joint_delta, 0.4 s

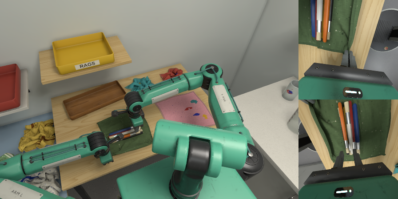R joints 96 21 -96 111 91 -84 0, 485 -4 72, 4 0 -100, 100 -1 4, 30. L joints 93 52 -104 139 72 -73 -2, 407 161 23, 17 -14 -98, -99 1 -17, 3. Torso joints 621. Base. Camera -68 157 921, 61 -27 -74, -39 -92 1

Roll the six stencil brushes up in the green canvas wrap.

R485429495359518503429500 L501500501502501499501501 T499 B500500500
